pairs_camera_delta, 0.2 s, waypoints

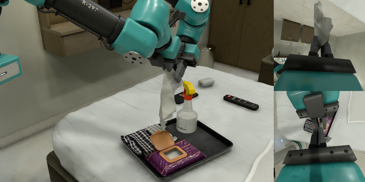R 89 -78 817, 33 47 82, 86 21 -46, 2. L 111 -44 865, -34 92 -21, 86 21 -46, 14. Camera 1170, -2 -90 -44

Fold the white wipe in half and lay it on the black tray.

R: position x=+0 y=+0 z=+0 grip=+1 | L: position x=+0 y=+0 z=+0 rotation rx=-0.1 ry=+0.0 rz=+0.0
